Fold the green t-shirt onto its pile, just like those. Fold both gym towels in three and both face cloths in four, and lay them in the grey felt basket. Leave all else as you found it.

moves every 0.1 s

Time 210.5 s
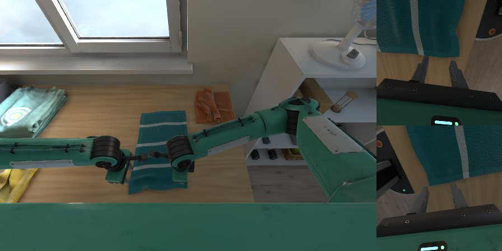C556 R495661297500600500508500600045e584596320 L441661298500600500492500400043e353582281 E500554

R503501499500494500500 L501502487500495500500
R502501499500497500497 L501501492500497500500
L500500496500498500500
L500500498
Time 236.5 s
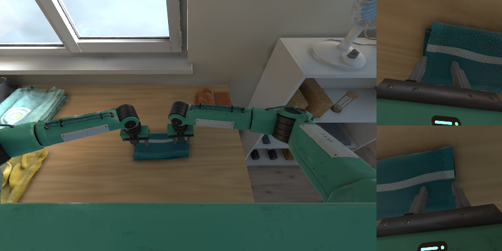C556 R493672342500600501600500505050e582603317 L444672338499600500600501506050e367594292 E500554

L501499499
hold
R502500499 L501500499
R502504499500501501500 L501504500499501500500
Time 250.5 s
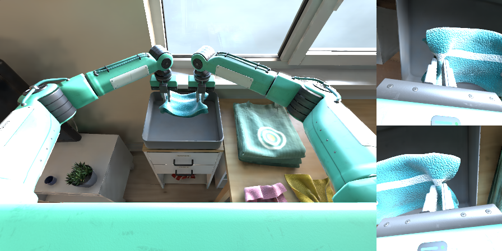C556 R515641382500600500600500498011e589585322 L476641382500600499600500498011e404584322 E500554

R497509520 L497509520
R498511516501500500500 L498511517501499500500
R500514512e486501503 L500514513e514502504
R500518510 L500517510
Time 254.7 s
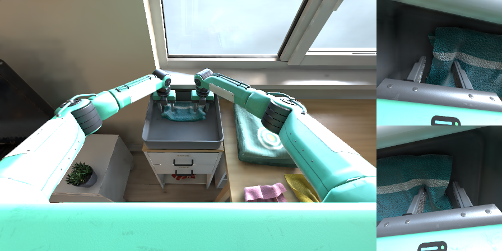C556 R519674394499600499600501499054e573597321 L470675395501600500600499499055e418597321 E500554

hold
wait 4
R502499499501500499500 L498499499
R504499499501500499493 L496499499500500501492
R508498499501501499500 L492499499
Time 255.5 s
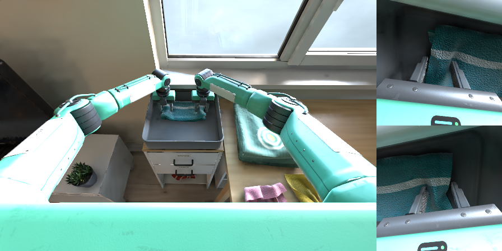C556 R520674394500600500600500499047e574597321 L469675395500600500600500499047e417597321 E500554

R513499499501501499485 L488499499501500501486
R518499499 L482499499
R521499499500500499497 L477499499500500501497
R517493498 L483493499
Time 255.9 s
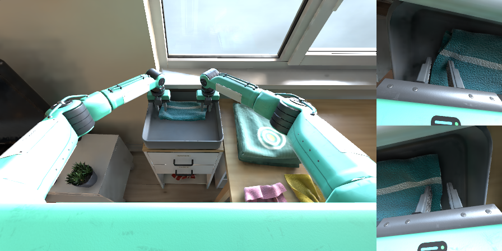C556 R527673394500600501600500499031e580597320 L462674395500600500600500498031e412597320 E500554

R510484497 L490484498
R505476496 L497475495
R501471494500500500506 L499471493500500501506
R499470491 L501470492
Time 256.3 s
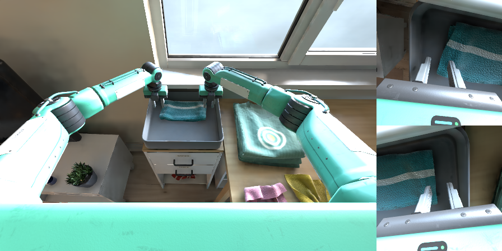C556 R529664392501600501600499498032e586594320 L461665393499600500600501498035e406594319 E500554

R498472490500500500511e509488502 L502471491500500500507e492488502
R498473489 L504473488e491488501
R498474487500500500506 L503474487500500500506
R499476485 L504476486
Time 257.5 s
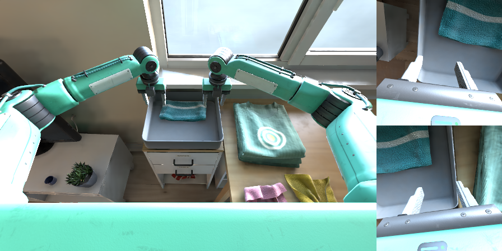C556 R530637371501600501600499498067e605585316 L464637373499600500600501498067e390584316 E500554

R505491480 L501491479
R505494484 L500494483
R504495487500500500503 L501495486500500500503
R503497490 L501497490
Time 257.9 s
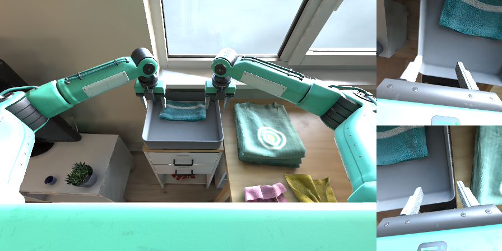C556 R532634364501600501600499498070e610584314 L464634365500600501600500498070e387584314 E500554

R502498494 L500498494
R501499497
hold
hold
B500499500
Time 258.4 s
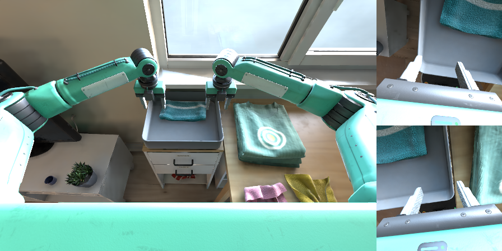C556 R532634363501600501600499498070e611584313 L464634364499600500600501498070e386584313 E500554

B500497500
B499493500
R501499499 B499488500
B499484500
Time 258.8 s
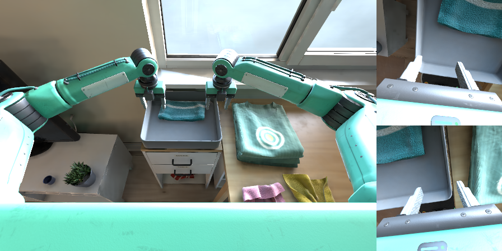C556 R532634363501600501600499498070e612584313 L464634364500600500600500498070e388584313 E500554

B498481500
B498478499
B498474499
B497470500
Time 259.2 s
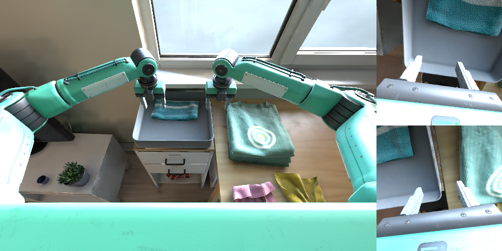C556 R532634363501600501600499498070e611584313 L464634364500600500600500498070e387584314 E500554

B497467500
B497464499
B497460499
B496457499
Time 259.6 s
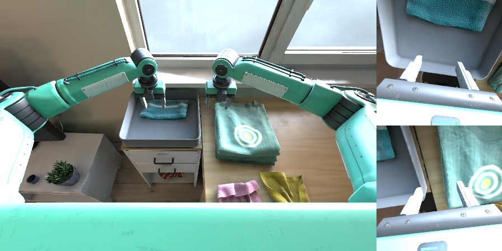C556 R532634363501600501600499498070e614584313 L464634364500600500600500498070e389584313 E500554

B496454499
B496451499
B496448499
B495446499
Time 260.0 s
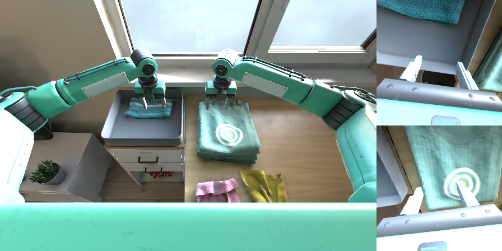C556 R532634363501600501600499498070e611584313 L464634364500600500600500498070e387584314 E500554

B495443499
B495441499
B494438499
B494436499
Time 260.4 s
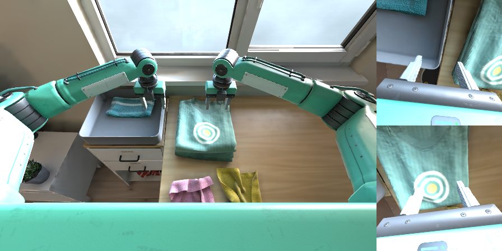C556 R532634363501600501600499498070e611584313 L464634364500600500600500498070e386584313 E500554

B494434499
B494433499
B494432499
B494431499
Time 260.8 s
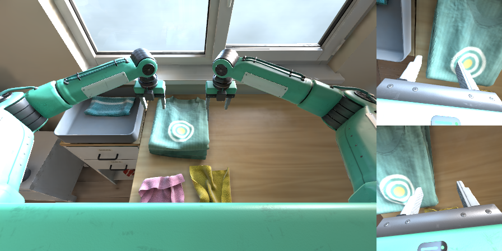C556 R532634363501600501600499498070e611584313 L464634364499600500600501498070e386584314 E500554

B494429499
B494428499
B494427499
B494426499
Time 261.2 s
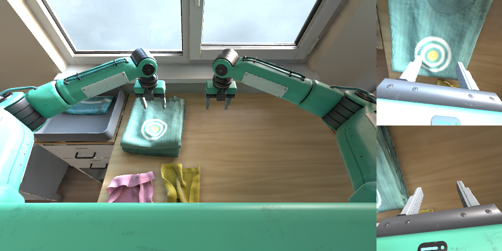C556 R532634363501600501600499498070e611584313 L464634364499600500600501498070e386584314 E500554

B493426499
B493426498
B494427498
B494427499
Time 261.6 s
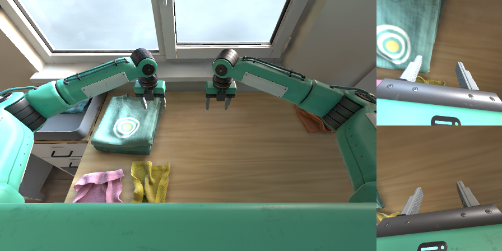C556 R532634363501600501600499498070e610584314 L464634364499600500600501498070e386584314 E500554

B493427499
B493428499
B494429499
B494429499
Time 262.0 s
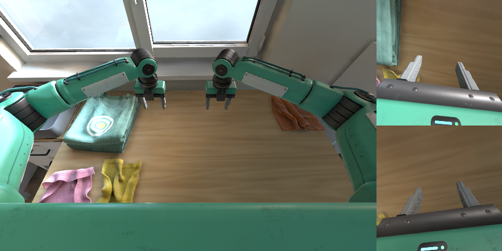C556 R532634363501600501600499498070e611584314 L464634364499600500600501498070e386584314 E500554

B494431499
B494432499
B494434499
B494436499
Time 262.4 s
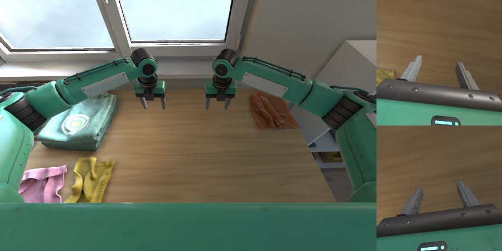C556 R532634363501600501600499498070e611584313 L464634364499600500600501498070e386584313 E500554

B495438499
B495440498
B495442499
B495445499
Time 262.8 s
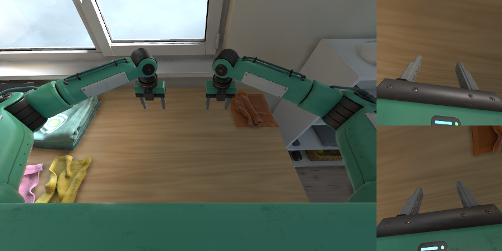C556 R532634363501600501600499498070e610584313 L464634364499600500600501498070e386584313 E500554

L499499498 B495447499
B496450499
B496453500
B496456499
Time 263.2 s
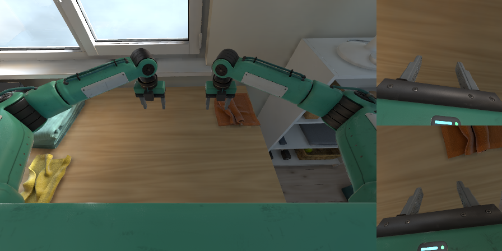C556 R532634363501600501600499498070e610584313 L464634364499600500600501498070e386584314 E500554

B496459499
B497462499
B497466500
B497470500
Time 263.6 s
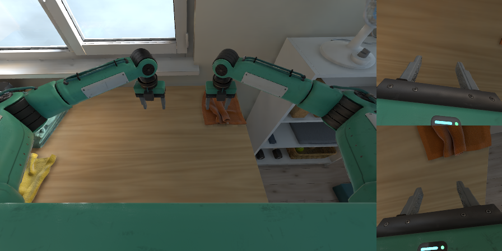C556 R532634363501600501600499498070e610584313 L464634364499600500600501498070e386584314 E500554

B498473500
B498476499
B498480499
B499484500
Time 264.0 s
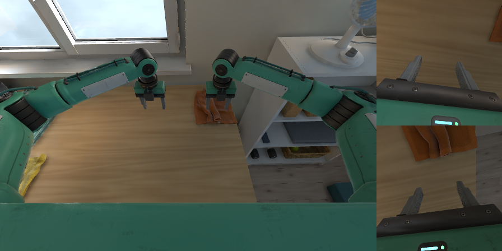C556 R532634363501600501600499498070e610584313 L464634364499600500600501498070e386584313 E500554

B499487500
B499491500
B499495500
hold
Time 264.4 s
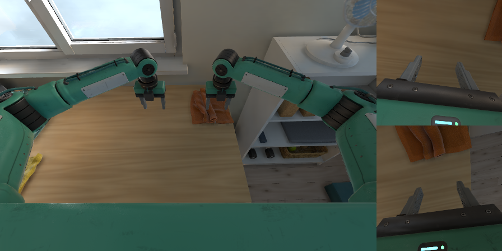C556 R532634363501600501600499498070e610584313 L464634364499600500600501498070e386584313 E500554

hold
hold
hold
hold
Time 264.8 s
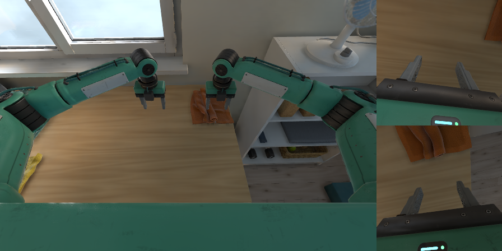C556 R532634363501600501600499498070e611584313 L464634364499600500600501498070e386584313 E500554

R501500500500499500500 L501499499500501500500
R501500501500498500500 L502500500500502500500
R502501502500496500500 L504502502500504500500
R503503504500494500503 L506503504500506500503
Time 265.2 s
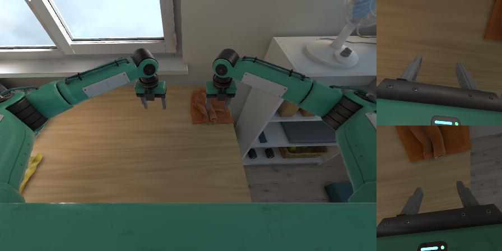C556 R533635364501600501600499502070e611584313 L465635364500600500600500495070e387584314 E500554

R504504507500492500500 L508504505500508500500
R505505508500490500500 L509505506500510500500
R506506510500487500500 L511506508500512500500
R507507512500485500505 L513507510501513500505
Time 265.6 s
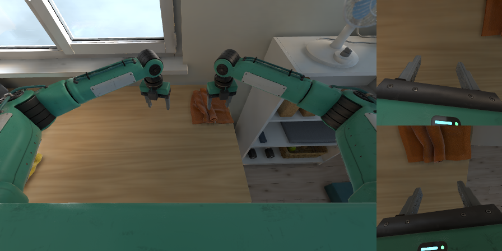C556 R535637368501600500598499518073e610584314 L469638368500600500598500480073e392585316 E500554

R508508513500484500500 L515508511501515500500
R508509514501484500500 L515509511500516500500
R508509514501483500500 L516509511500516500500
R508509514500483500505 L516508511500516500505
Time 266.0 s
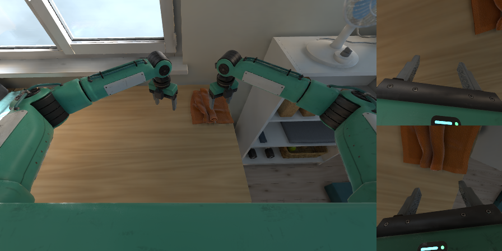C556 R539642374501600501591499542078e610585314 L476642373500600500590500457078e399586320 E500554

R508509515500483500500 L515508511500516500500
R508509514500483500500 L515509511500516500500
R508509514500483500500 L516509511501516500500
R508509514500483500505e493498504 L516509512501517500505
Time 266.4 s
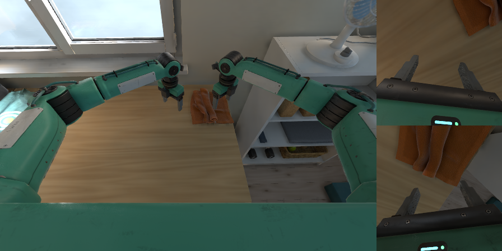C556 R542646381500600500577500564083e608585315 L483646378500600500576500436083e408586323 E500554

R508509514500483500500e492497505 L515509512500517500500
R507508515501483500500 L515509511500516500500
R507509514501483500500 L515509511500516500500
R508509514500483500505 L515508511500516500505
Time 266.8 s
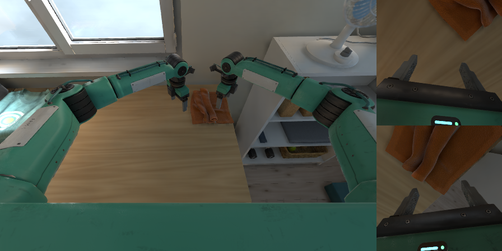C556 R546651388500600500557500582088e605584316 L490651384500600500557500418088e418587325 E500554

R508509514500483500500 L515508511501516500500
R508509514500483500500 L515509511501516500500
R507509514500483500500 L515509511500516500500
R507508514501483500504 L515509511500516500504
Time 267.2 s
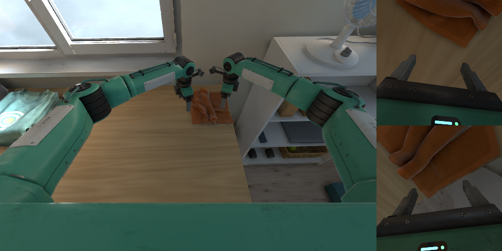C556 R549655394500600500536500593093e601585318 L496655389500600500538500407093e429587326 E500554

R507508513501483500500 L514508510500515500500e529498502
R507507512500485500500 L513507509501514499500e527498502
R506506511500487500500 L512506509501513499500
R504505509501489500503 L510506506500511500503
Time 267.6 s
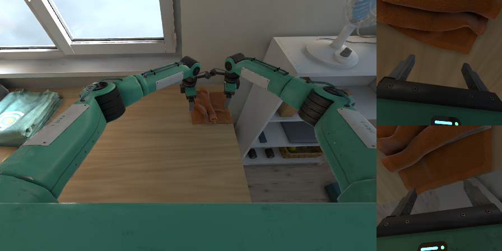C556 R553660401500600500510501600097e596586320 L503659394500600500513500401097e440587327 E500554

R504504506501491500500 L507505505500508500500
R503502505500493500500 L505503503501506500500
R501501503500496500500 L503501501501504500500
R500500501501498500500 L502500501500503500500
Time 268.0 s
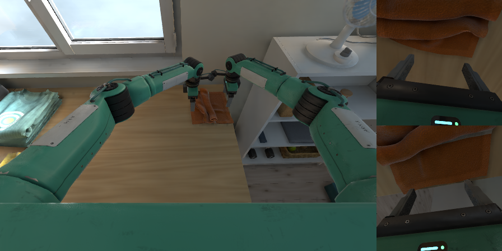C556 R554661403499600500499500600100e593586320 L506662396500600500503500400100e446587326 E500554

hold
R500499499
R499499499500500499500
hold
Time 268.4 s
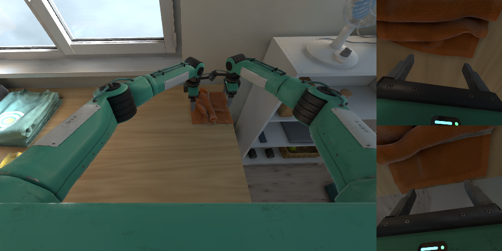C556 R554662404500600500498500600100e593587320 L506662397500600500502500400100e447587326 E500554

hold
hold
R500498498 L499498498
R499497498 L498498498
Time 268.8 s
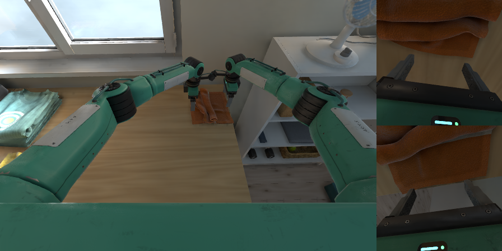C556 R555662404500600500498500600100e593587320 L506662397500600500502500400100e447587326 E500554

hold
hold
hold
R500513499 L503513502500500500506
R500527499 L506527505
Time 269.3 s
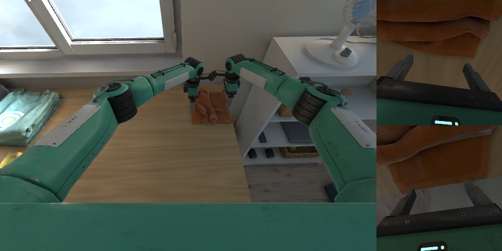C556 R555664404500600500498500600100e592588321 L507664398500600500502500400106e450588326 E500554

R499532499 L505532503
R499529499500499500500 L501529500
R499517498 L498517498
R499504498500500500500 L498504497
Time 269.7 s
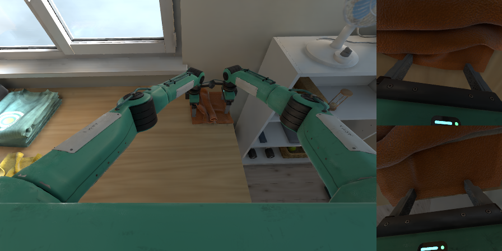C556 R554676404500600500497500600100e586593320 L508676399500600499502499400106e464592321 E500554

hold
hold
hold
hold
hold
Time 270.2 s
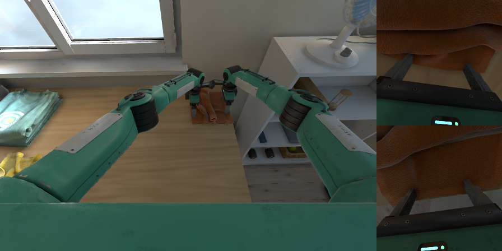C556 R554676404500600500498500600100e586593320 L508676399500600500502500400106e464592321 E500554

L498497495
hold
R499498498
hold
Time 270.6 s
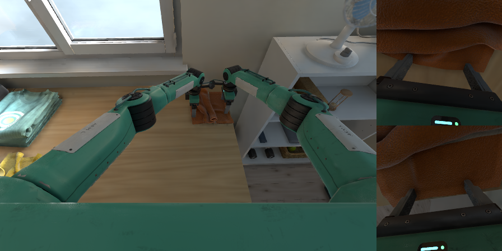C556 R554676404500600500498500600100e586593320 L508676398500600500502500400106e462592322 E500554

hold
R500500498 L498500497
R500504498 L498504498
R500506498 L498505498500499499500
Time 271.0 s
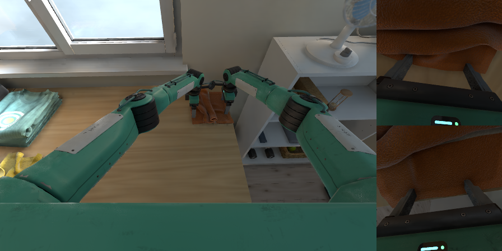C556 R555677404500600500498500600100e586594320 L508678399500600500502500400106e465592321 E500554

R499504498 L499503497
R499504498 L498502497
hold
R500503498500500500500
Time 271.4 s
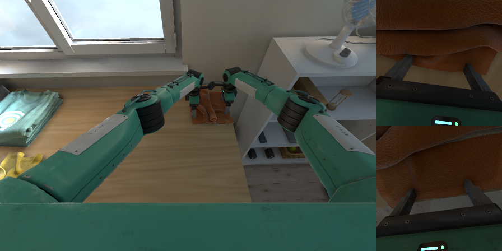C556 R555678405500600500498500600100e585594321 L508678399501600500503500400106e469592320 E500554

hold
hold
R499503497 L496501496
R499503495 L493501495
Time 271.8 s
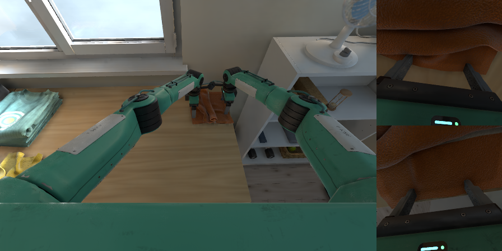C556 R554677404500600500498500600100e585594320 L507678399501600500503500400106e466592321 E500554

R498503493 L489501495
R497503490 L485501494
R497503488 L481502492
R497503487 L478502491
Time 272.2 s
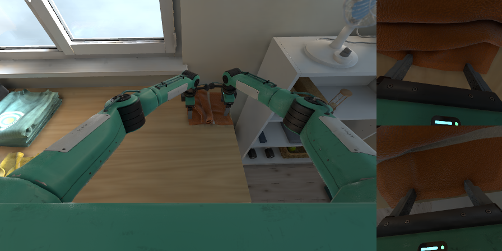C556 R553677401500600500498500600100e589595319 L502678397501600500503500400106e453595323 E500554

R496503486 L475502491
R495503484 L473502490
R494503483 L471502489500500501500
R494503483 L471503488
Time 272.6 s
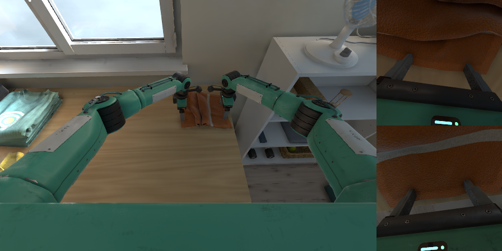C556 R551677395500600501498499600100e594596317 L491678394500600500503500400106e436597324 E500554

R494503483 L471503488
R493503483 L471503487500500500500
R493503483 L472503487
R492503483 L472503486
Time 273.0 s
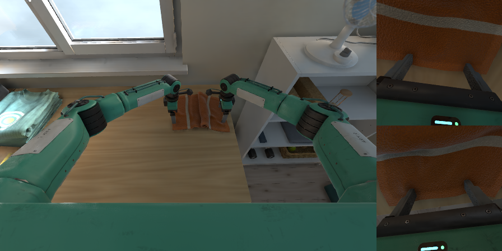C556 R548678389500600500498500600100e599597315 L479678389501600500503500400106e421598322 E500554

R492504484 L473503486
R492504484 L473503486
R491503483 L473503485
R491503484 L473504483
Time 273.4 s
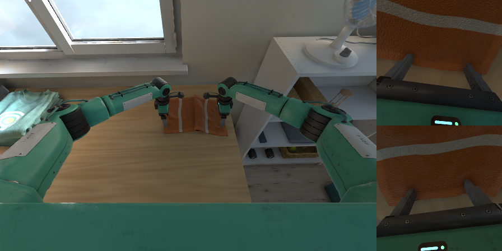C556 R545678383500600500498500600100e601598313 L469678383501600500503500400106e408599318 E500554

R491504484 L474504482
R490504484 L474504482
R490503484 L474504482
R490504485 L474504481
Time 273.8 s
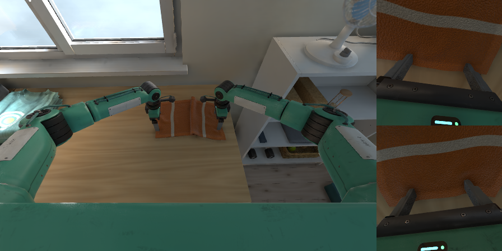C556 R541678377500600500498500600100e603599312 L458678377501600500503500400106e396599313 E500554

R490504485 L475504479
R489503485 L476504479
R489503486 L478504480
R490504488 L480504481
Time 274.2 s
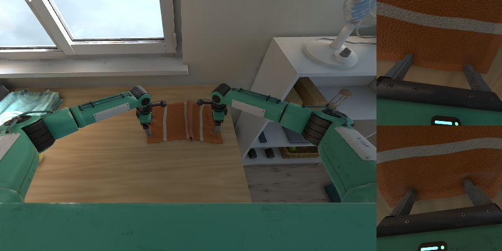C556 R536678372500600500498500600100e603600311 L449678369501600500503500400106e385599307 E500554

R491503489500500500500 L483503483
R493503490 L486504485
R494504492 L488504488
R496504494 L491503490
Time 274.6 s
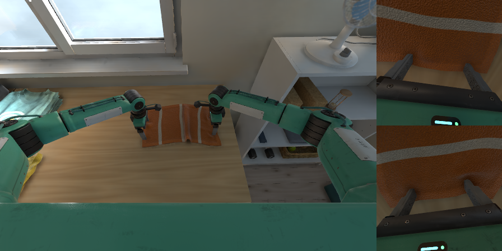C556 R534678370500600500498500600100e603601311 L444678365501600500503500400106e379598303 E500554

R497503495 L494503493
R498503496 L496503495
hold
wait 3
L498504498500501501500
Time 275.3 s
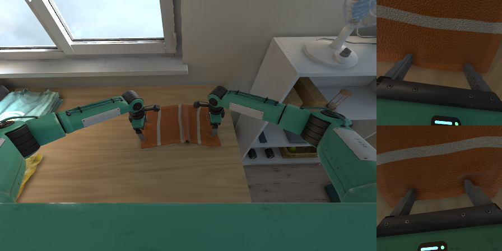C556 R533678369500600500498500600100e603601311 L443678363501600500503500400106e378598301 E500554

R500503497499501500500 L497503498
L496503498500501501500
R500504497 L494503498
R500504496500501500500 L492503498501501501500
